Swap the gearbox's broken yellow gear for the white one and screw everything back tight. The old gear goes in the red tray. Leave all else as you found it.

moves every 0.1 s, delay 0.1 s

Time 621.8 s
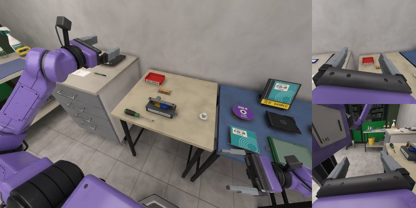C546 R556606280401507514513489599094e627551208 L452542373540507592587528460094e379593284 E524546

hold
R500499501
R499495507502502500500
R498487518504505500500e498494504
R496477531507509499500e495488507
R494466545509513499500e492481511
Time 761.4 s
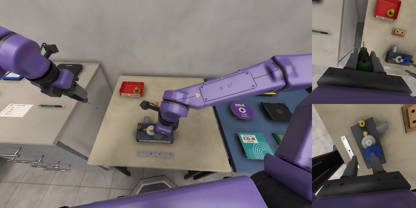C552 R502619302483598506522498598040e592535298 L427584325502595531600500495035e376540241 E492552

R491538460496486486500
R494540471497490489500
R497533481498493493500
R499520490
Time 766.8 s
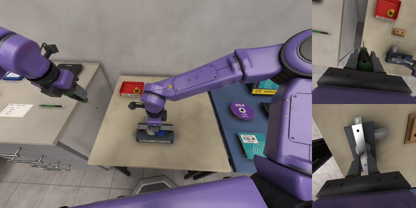C552 R499624312500600500504500600032e575534305 L427584325502595531600500495035e376540241 E492552

R500500499
R500498499
R499493500
R499487503500499500500
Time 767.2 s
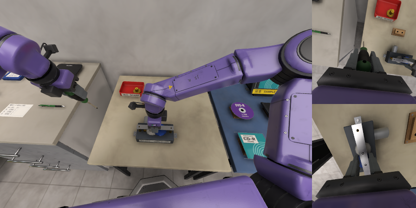C552 R499624312500600500505500600029e575534305 L427584325502595531600500495035e376540241 E492552

R497481514500498500500
R494481528500497500488
R491488543500496500500
R489498553499496500500
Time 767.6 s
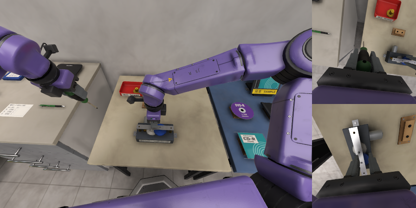C552 R497619319500600500502500600017e574533305 L427584325502595531600500495035e376540241 E492552

R488508558500495500500
R488515560500495500500
R488520560501495500500
R488522559501495500500
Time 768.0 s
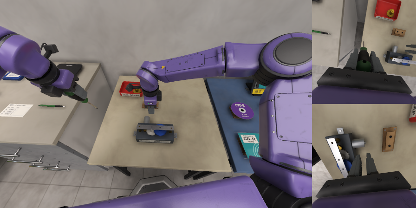C552 R494621336500600499498501600017e569537308 L427584325502595531600500495035e376540241 E492552

R488522559501495500500
R488523556501495501500
R491526545501496501500
R494527531
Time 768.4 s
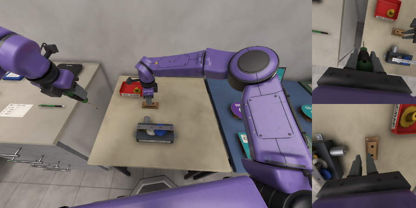C552 R490628354500600499492501600017e559546313 L427584325502595531600500495035e376540241 E492552

R497520516501498500500
hold
hold
hold
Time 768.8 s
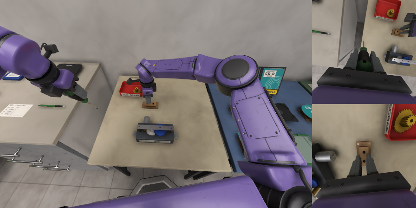C552 R489634360500600499490501599017e554553315 L427584325502595531600500495035e376540241 E492552

hold
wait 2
R496505500
R492510500
R492516500
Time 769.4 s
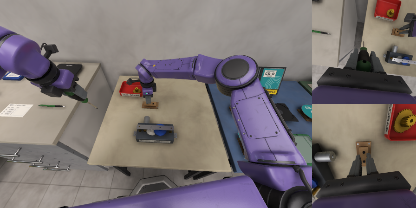C552 R488635360500600500490500599017e553554315 L427584325502595531600500495035e376540241 E492552

R495518500
hold
R500507500
hold
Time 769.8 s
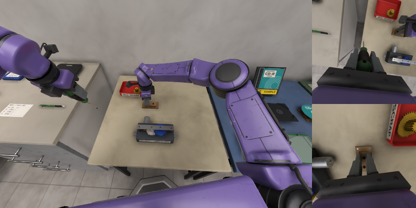C552 R487640360500600500490500599017e552557316 L427584325502595531600500495035e376540241 E492552

hold
R500500500
R500500500500500500482
hold
hold
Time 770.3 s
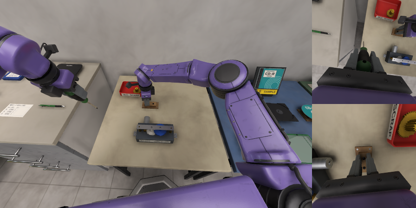C552 R487640360500600500490500599008e552557316 L427584325502595531600500495035e376540241 E492552

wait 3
R500493500
R500485498
R498473488e505479494
R496465474
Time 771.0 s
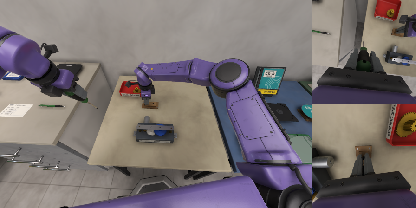C552 R486638360500600500490500599008e552556315 L427584325502595531600500495035e376540241 E492552

R493461458
R492461447
R491462441
R491464440499498500500
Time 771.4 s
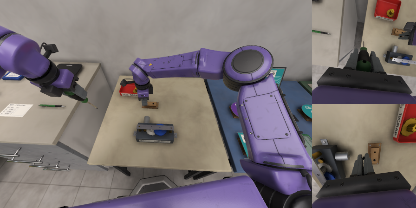C552 R484625347500600501490499599008e555546313 L427584325502595531600500495035e376540241 E492552

R491468443499488500500
R492474449499474500500
R494483461499457500500
R495491473500444500500
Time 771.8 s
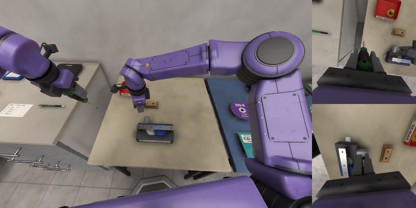C552 R482615329500600500474500597008e559537308 L427584325502595531600500495035e376540241 E492552

R497497482500436500500e500497499
R498499485500433500500
R498499486500432500500
R498499486500432500500
